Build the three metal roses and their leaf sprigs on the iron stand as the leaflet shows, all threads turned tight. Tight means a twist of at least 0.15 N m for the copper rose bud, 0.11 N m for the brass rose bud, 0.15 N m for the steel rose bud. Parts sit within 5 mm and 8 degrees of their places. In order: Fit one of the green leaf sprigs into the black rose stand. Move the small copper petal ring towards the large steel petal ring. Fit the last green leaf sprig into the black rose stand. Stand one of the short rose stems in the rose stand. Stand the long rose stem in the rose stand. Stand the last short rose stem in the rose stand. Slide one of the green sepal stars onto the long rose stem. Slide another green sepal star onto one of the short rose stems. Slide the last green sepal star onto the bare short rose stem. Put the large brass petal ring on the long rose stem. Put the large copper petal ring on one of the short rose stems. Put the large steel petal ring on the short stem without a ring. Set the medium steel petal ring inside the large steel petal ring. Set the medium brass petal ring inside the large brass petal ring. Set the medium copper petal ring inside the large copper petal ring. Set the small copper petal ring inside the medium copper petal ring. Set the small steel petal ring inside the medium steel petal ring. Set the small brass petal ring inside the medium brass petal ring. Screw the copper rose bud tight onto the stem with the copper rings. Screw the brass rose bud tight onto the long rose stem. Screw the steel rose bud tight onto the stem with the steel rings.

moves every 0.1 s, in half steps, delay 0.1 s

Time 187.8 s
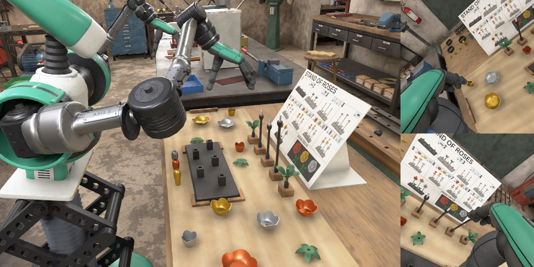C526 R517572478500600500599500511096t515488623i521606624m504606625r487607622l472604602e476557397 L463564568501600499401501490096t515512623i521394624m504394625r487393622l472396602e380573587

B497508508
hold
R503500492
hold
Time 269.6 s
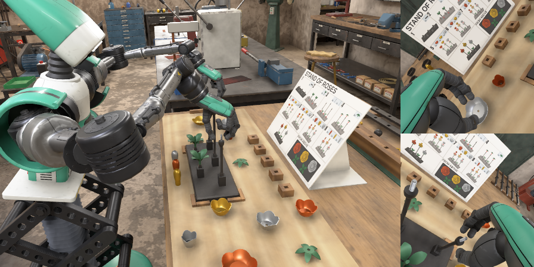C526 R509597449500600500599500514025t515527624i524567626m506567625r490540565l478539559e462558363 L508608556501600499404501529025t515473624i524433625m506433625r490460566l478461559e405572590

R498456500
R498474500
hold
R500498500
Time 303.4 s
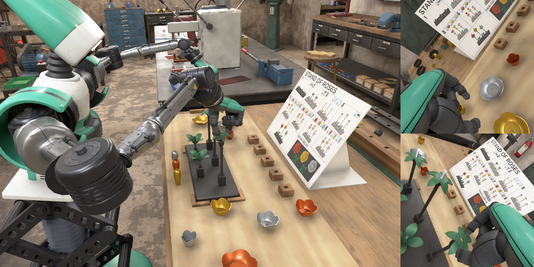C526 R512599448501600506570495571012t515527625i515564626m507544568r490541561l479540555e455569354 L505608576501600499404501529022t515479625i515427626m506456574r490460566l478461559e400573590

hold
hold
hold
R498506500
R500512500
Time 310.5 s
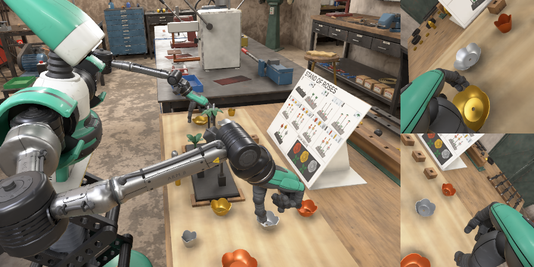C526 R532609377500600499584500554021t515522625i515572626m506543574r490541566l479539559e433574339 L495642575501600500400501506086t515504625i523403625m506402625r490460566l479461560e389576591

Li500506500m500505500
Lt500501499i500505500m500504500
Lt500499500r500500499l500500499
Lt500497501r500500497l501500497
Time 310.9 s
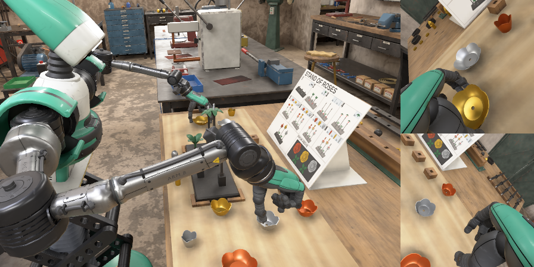C526 R532610377500600499584500554021t515522625i515572626m506543574r490541566l479539559e433574339 L495642575501600500400501506073t515498624i523410625m506410625r490460566l479461560e389576591

Lt500492501i500503501m500504500
Lt500493500i500503500m500503500r500500497l501500497
L500494500r500500497
L500484500t500495500r500500497l500499498
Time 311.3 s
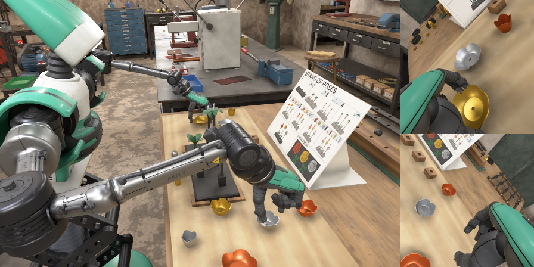C526 R532609377500600499584500554021t515522625i515572626m506543574r490541566l479539559e433574339 L495642575501600500400501506070t515496625i524411625m506412625r490460563l479461556e389576591

L502472496500502500500
L507464489500504500500r500499498l500499499
L514460479500508500500
L520458468500510500500
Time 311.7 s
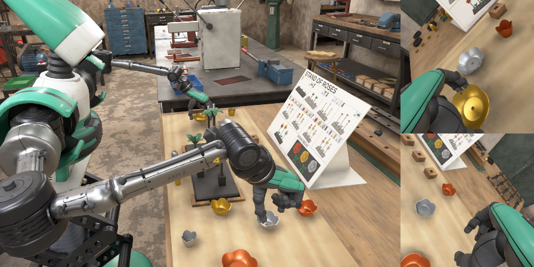C526 R532609377500600499584500554021t515522625i515572626m506543574r490541566l479539559e433574339 L496636574501600500400501508069t515496625i524411625m506412625r490459560l479460554e389576591

L524456460500512500500
R500500500 L527452453500514500500
L530446445500516500500
L531442437500518500500
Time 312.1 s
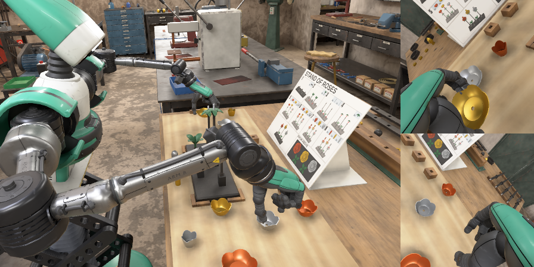C526 R532610377500600499584500554021t515522625i515572626m506543574r490541566l479539559e433574339 L501627565501600500401501517069t515496625i524411625m506412625r491459559l479460554e396575591

L530438431500520500500
L530436425500520500500e557486492
L529434421500520500500e562480489
Re500492498 L525434418500520500500
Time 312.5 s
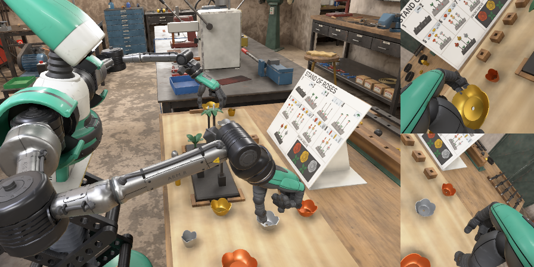C526 R532610377500600499584500554021t515522625i515572626m506543574r490541566l479539559e433574339 L508614551501600500405501531069t515496625i524411625m506412625r491459559l479460554e408573589

L521436416500520500500
L517432415500520500500
L514438413500522500500
L512436413498522500500t501495500r499499499l500499499
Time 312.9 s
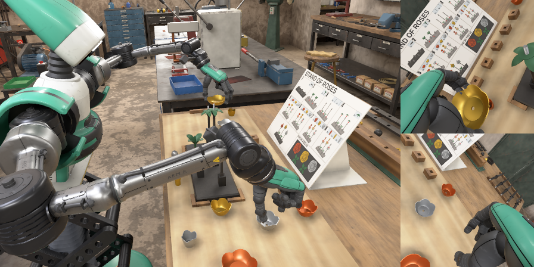C526 R532610377500600499584500554021t515522625i515572626m506543574r490541566l479539559e433573339 L512601534501600500410501544069t515496625i524411625m506412625r491459559l479460554e420568585

L508438412498520500500
L504440412500520500500
L500442411500520500500
L496448413500520500500e548472463
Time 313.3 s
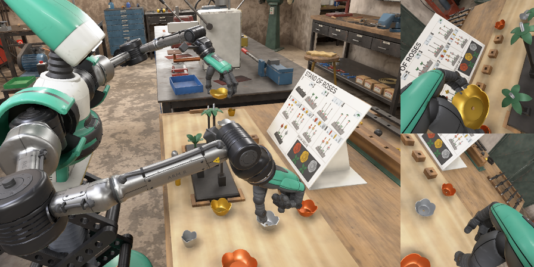C526 R532610377500600499584501554021t515522625i515572626m506543574r490541566l479539559e433573339 L514589515501600500418501557069t516496624i524411625m506412625r490458559l478459553e432564579

L493452419500518500500e540470464
L492460427500516500500e536476466
L489466432498514500500e530478469
L487480438498512500500
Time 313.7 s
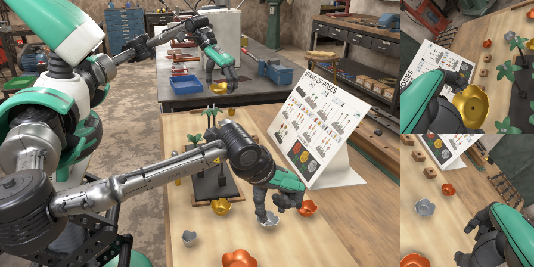C526 R532609377500600499584500554021t515522625i515572626m506543574r490541566l479539559e433573339 L513579499500600500426500567069t516496624i524411625m506412625r490458559l478459553e440558571

L486490446498512498500
L488508460500510500500
L492514477500508500500
L495508489
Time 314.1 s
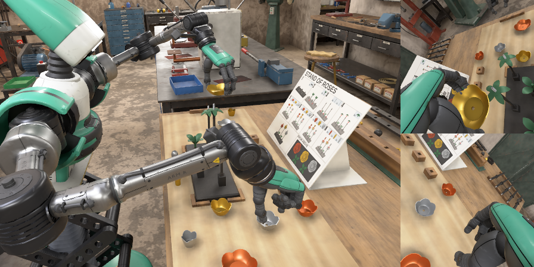C526 R532610377500600499584500555021t515522625i515572626m506543574r490541566l479539559e433573339 L510579489501600500431501573069t516496624i524411625m506412625r490458559l478459553e443558568

hold
hold
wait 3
L500500502
hold
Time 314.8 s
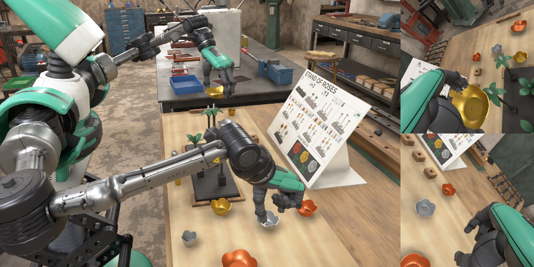C526 R532610377500600499584500554021t515522625i515572626m506543574r490541566l479539559e433573339 L510579488501600499432501574069t516496624i524411625m506412625r490458559l478459553e443558568

hold
hold
L494498485500498500500
L487498470502496498500
L484498462502496498500
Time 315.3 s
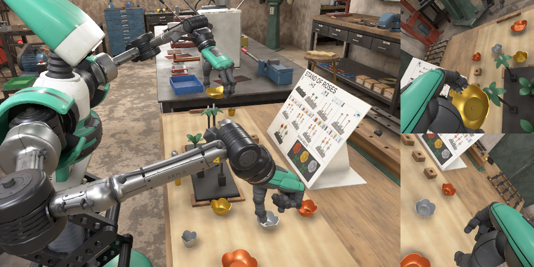C526 R532610377500600499584501554021t515522625i515572626m506543574r490541566l479539559e433573339 L509580486501600499432501573069t516496624i524411625m506412625r490458559l478459553e444558567

L484500462500496496500
L488500466500496498500
L489502475500496498500
L494506483
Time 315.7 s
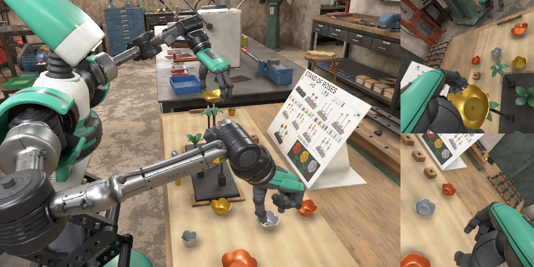C526 R532610377500600499584500554021t515522625i515572626m506543574r490541566l479539559e433573339 L507580479502600500429501571069t516496624i524411625m506412625r490458559l478459553e446556565

L497510492
L498514498
L498514502
L500508502
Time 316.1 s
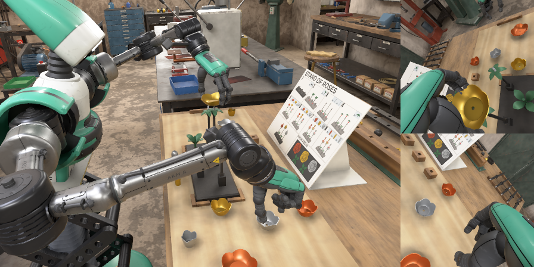C526 R532610377500600499584500555021t515522625i515572626m506543574r490541566l479539559e433573339 L506582477503600500429502570069t516496624i524411625m506412625r490458559l478459553e446557565

L500502500
hold
hold
L500506500
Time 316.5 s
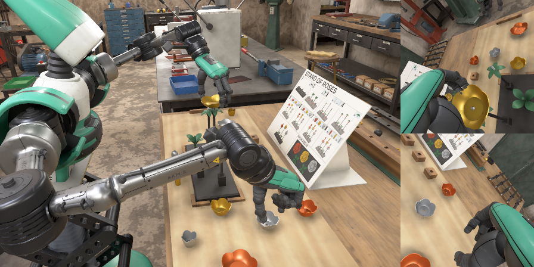C526 R532610377500600499584500555021t515522625i515572626m506543574r490541566l479539559e433573339 L506583478503600500429502570069t516496624i524411625m506412625r490458559l478459553e446557565

L500512500e498498502
L500514500
L498510500
L498508500
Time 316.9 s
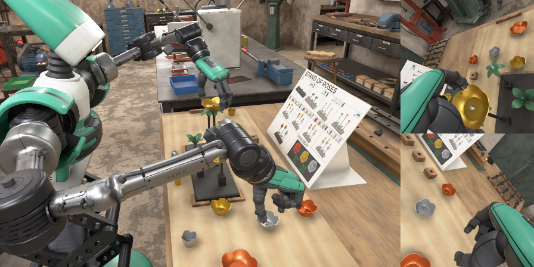C526 R532610377500600499584500554021t515522625i515572626m506543574r490541566l479539559e433573339 L506586477503600500429502570069t516496624i524411625m506412625r490458559l478459553e446558565

hold
hold
hold
Rt500496501i500505501m500500505
Rt500486502i502516502m499505523
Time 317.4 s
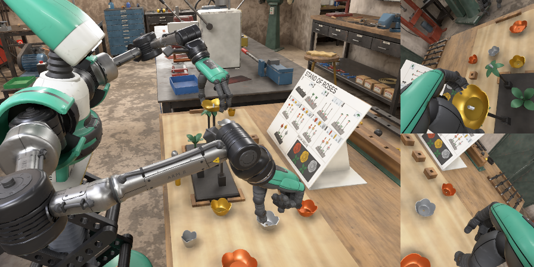C526 R532610377500600499584500554023t515521625i515573626m506543575r490541566l479539559e433573339 L506586477503600500429502570069t516495624i524411625m506412625r490458559l478459553e446558565

Rt500475500i505526500m498529543
Rt500473498i505523498m498552543
Rt500480497i506516497m501550524
Ri504508498m502535506 Lt499496500i499504500m501502499r500500501
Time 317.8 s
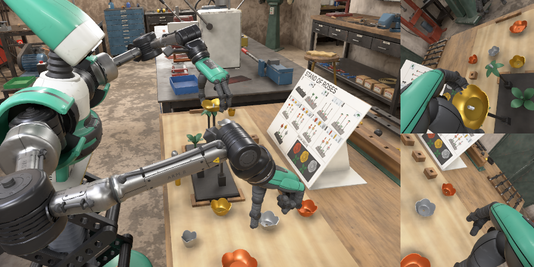C526 R532610377500600499584500555091t515491624i521602625m504590626r490541566l479539559e433573339 L506586477503600500429502570069t516495624i524411625m506412625r490458559l478459553e446558565

hold
hold
hold
Lt501497501i499502501l501501501
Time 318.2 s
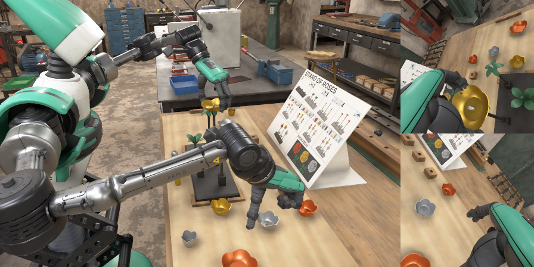C526 R532610377500600499584500555096t515488623i523606624m506606626r490541566l479539559e433573339 L506586477503600500429502570069t515496624i523412625m506412625r490458559l478459553e446558565

Lt501498501
Li500502500m500501500r500501501l500501501
Lt500494500i500503500
hold
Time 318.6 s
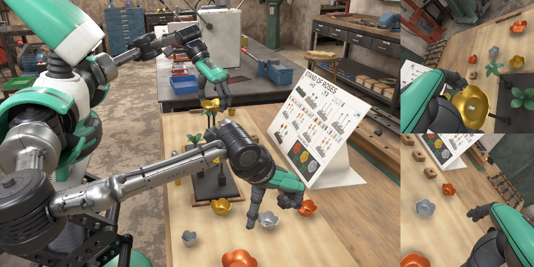C526 R532610377500600499584500555096t515488623i523606624m506606626r490541566l479539559e433573339 L506586477503600500429502570070t515497625i523412625m506412625r490459560l478460555e446558565

Lm500502500r500499499
R496504500t500508501i500494501m500497499 Lt500496500i500502500m500501500
R482520498500496500500i500492501m500496499 Lt500499500i500501500r500501500
R466542496500490500500t500506501m500495500 Lt500501500i500499500m500499500r500501501
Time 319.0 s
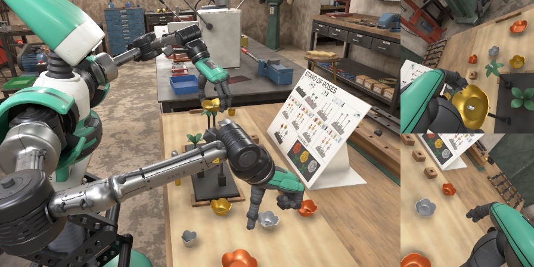C526 R531611377500600499583501555093t515494624i523600625m506603625r490541566l479539559e432573339 L506586477503600500429502570070t515496624i523411625m506412625r490459560l478460555e446558565

R451558493500486500500t500503500i500499500m500498500 Lt500502500i500499500m500498500
R445568492500484500500t500501500i501500500m500496500 L498494500t500502500i500498500m500498500
R445566492500486500500 L498478500t500503500i500497500m500497500
R452558495502488500500t500499500i500499500 L500462502t500506500i500493500m500492500r500500501l500500501
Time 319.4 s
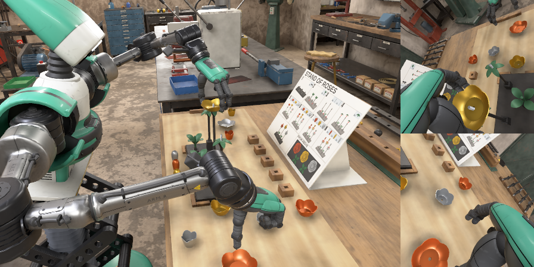C526 R520624376500600499577500564087t515496624i524598625m506598625r490541566l479539559e422575336 L506585477503600500429502570075t515499624i524408625m506409625r490459561l478460555e446557565

R460546496502490500500 L505454507500498500500t500507500m500492500r500500502l500500502
R470534497500492500500 L512458515500496500500t500503500m500495500r500500503l501501503
R484518498 L521474530500494500500m500499500
R496506500500498502500 L531490546500492500500r500500502
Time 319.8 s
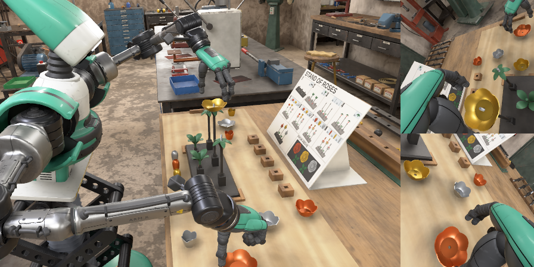C526 R514632375500600500573500568087t515496624i524597625m506598625r490541566l479539559e417575335 L508577480503600500427502569087t515504624i524403625m507402625r490459563l479461558e445555565

L539508565500490502500t500499500r500500502l500500502
L544522577500490500500e483516524
L543534587500488500500e479518528
L538540591500488500500r500500501e474522531
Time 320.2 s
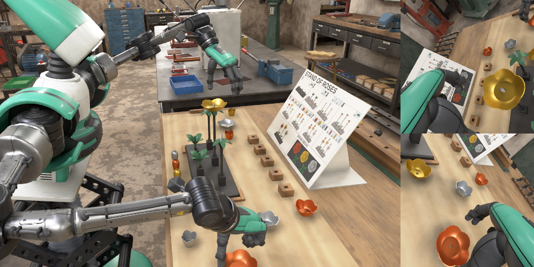C526 R514632375499600500573501568087t515496624i524597625m506598625r490541566l479539559e418575335 L517581496502600500422502563086t515503624i524403625m507402625r490459565l478461560e442558569

L534544592500486500500e472524531
L530552592500486500500e472530531
L526552591500486500500e471526529
L522554593500488500500e471526527
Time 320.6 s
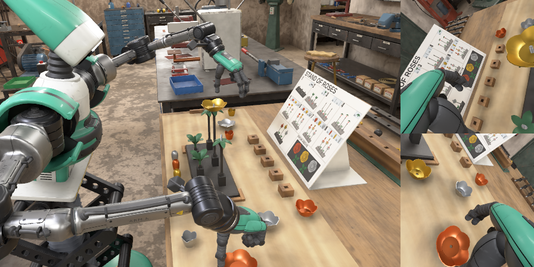C526 R514632375499600500573501568087t515496624i524597625m506598625r490541566l479539559e418575335 L523591515502600500417501555086t515503624i524403625m507402625r490459566l478461560e436564576

L516552592500488500500e467522527
L510560594500486502500
L508558591500486500500
L504558591500488500500
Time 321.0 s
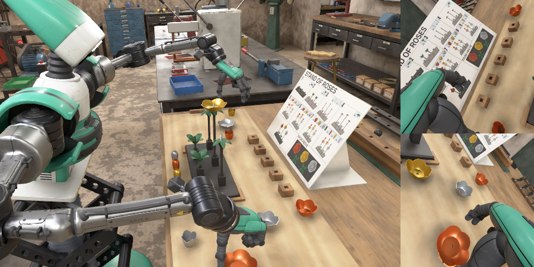C526 R514632375499600500573501568087t515496624i524597625m506598625r490541566l479539559e418575335 L526602534501600500412501547086t515503624i524403625m507402625r490459566l478461560e429569581

L500560591500488500500
L496562588500486500500
L493564584500486500500
L489564577500488500500
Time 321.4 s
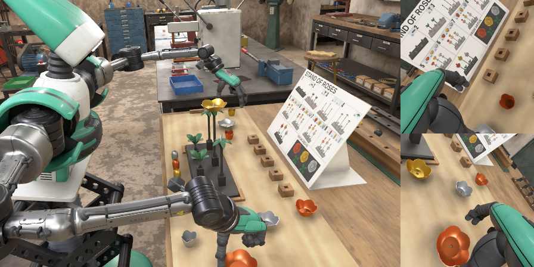C526 R514632375499600500573501568087t515496624i524597625m506598625r490541566l479539559e418575335 L525615552501600500408501539086t515503624i524403625m507402625r490459566l478461560e422574585

L489562565500490500500e475510511
L488556551500490500500
L490548535500492500500
L494538519500494500500
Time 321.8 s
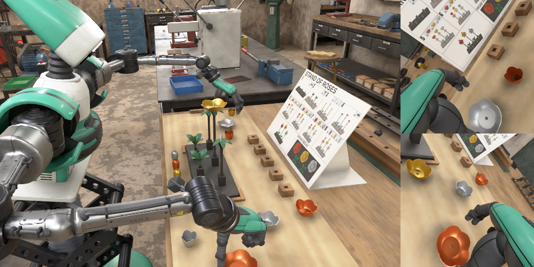C526 R514632375499600500573501568087t515496624i524597625m506598625r490541566l479539559e418575335 L523627563501600499405501532086t515503624i524403625m507402625r490459566l478461560e417576587

L497522510
hold
L498500500
L498500498
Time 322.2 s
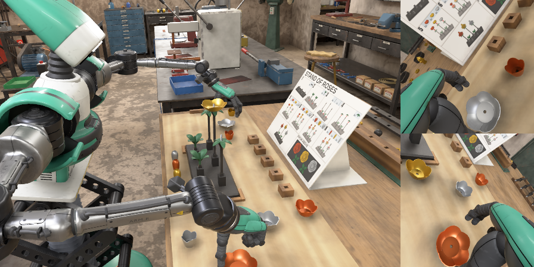C526 R514632375499600500573501568087t515496624i524597625m506598625r490541566l479539559e418575335 L522630565501600499405501531086t515503624i524403625m507402625r490459566l478461560e417577587

R500502500500502500500
R502514498500512500500
R504526498500520500500
R502534498500516498500
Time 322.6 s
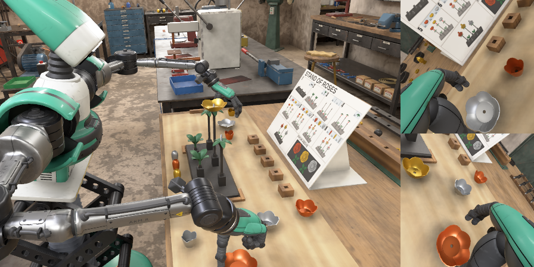C526 R515634375499600500578501562087t515496624i524597625m506598625r490541566l479539559e417575335 L522630564501600500405501531086t515503624i524403625m507402625r490459566l478461560e417577587

R502534498
R500530500500502500500
R500526500
R500520500
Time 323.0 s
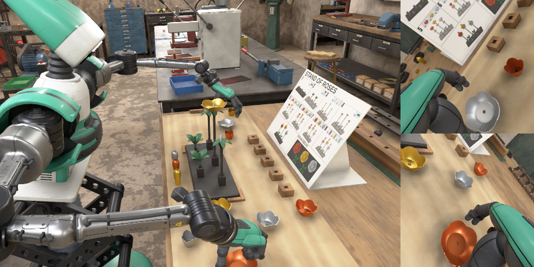C526 R515641374499600500580501560087t515496624i524597625m506598625r490541566l479539559e418576335 L522630564501600500405501531086t515503624i524403625m507402625r490459566l478461560e417577587

R500514500
R500508500
hold
hold
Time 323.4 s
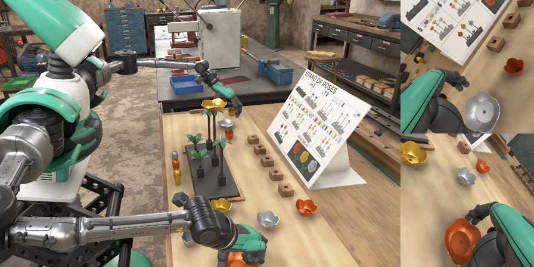C526 R515643374500600500580500560087t515496624i524597625m506598625r490541566l479539559e418576335 L522630564501600500405501531086t515503624i524403625m507402625r490459566l478461560e417577587

Rt500502500i500499500m500499500
Rt500506500i500495500m500494500
Rt500506500i500495500
Rt500506500i500495500m500494500
Rt500505500i500495500m500495500
Ri500499500m500499500
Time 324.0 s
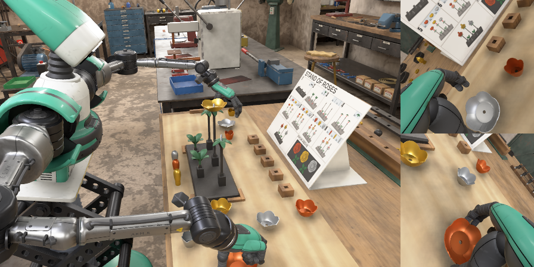C526 R515643374500600500580500560074t515503624i524591625m506591625r490541566l479539559e418576335 L522630564501600500405501531086t515503624i524403625m507402625r490459566l478461560e417577587

Rt500506500i500498500m500499500r500500497l500500498
Rt500505501
Rt500507500i500495500m500497500r500500497l501500497
R500492500i500494500m500496500r500500497
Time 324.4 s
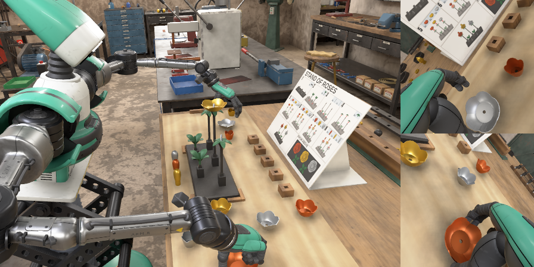C526 R515643374500600500580500560071t515505624i524591625m506589625r490541563l479539557e418576335 L522630564501600500405501531086t515503624i524403625m507402625r490459566l478461560e417577587

R500480500l500501498
R501468508r500501498l500501498
R504464519t501505501i499497501m500499500
R509460531500502500500t501504501
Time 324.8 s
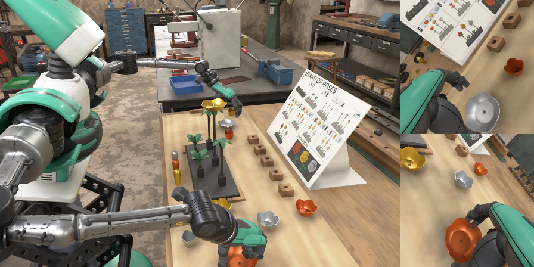C526 R515638376500600500580501560070t515505624i524591625m506588625r490541560l479540554e418575335 L522630564501600500405501531086t515503624i524403625m507402625r490459566l478461560e417577587

R514456540t501503500m501500500r500500501l500500501
R515452550500502500500t501506500i499495500m501499500
R516448558t500507500r500501500
R517442568500502500500r500501499l501500499
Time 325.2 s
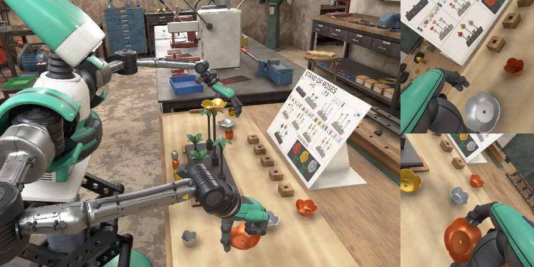C526 R518629386500600500581500559070t515505624i524591625m506588625r490541561l478540555e423575336 L522630564501600500405501531086t515503624i524403625m507402625r490459566l478461560e417577587

R516438576500504500500r500500498
R515436582m500498500
R515434586500504500500e556486518
R514434590
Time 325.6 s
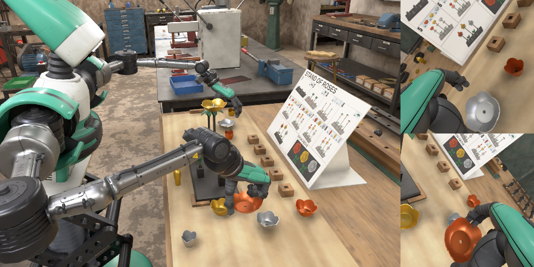C526 R521616402500600499583501556070t515505624i524591625m506588625r490541559l479540554e433574339 L522630564501600500405501531086t515503624i524403625m507402625r490459566l478461560e417577587

R512432590500502498500
R508436591502502500500
R508434591500504500500
R506436593500504500500
